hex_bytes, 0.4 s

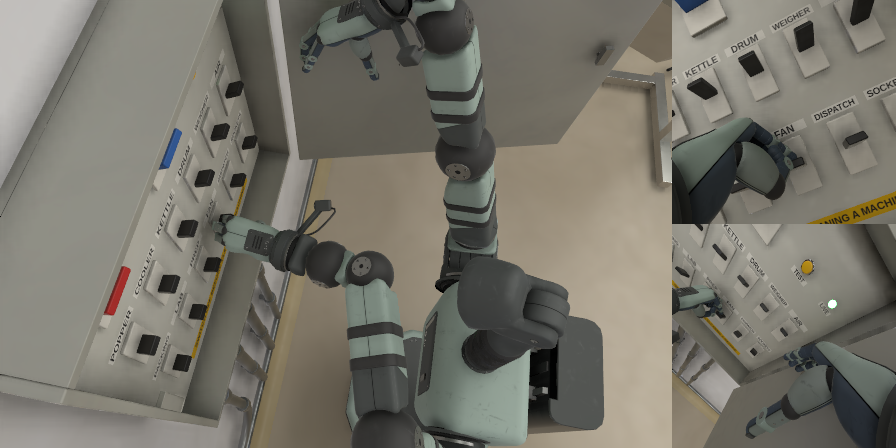R 6 582 500, 0 100 0, -98 0 19, 81, tips 13 -10 103, 18 89 104, 3 90 105, -11 90 102. L -181 774 345, -55 66 51, 79 61 6, 0, tips 18 -38 68, 15 -42 105, 5 -37 62, -8 -34 55. Camera 2125, 0 92 40, 100 0 0

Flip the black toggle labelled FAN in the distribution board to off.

7FF7FD80580080080000080080080080080080080080080080080080078692788B800800800FFF8008008007FB8137F2800800800800800800
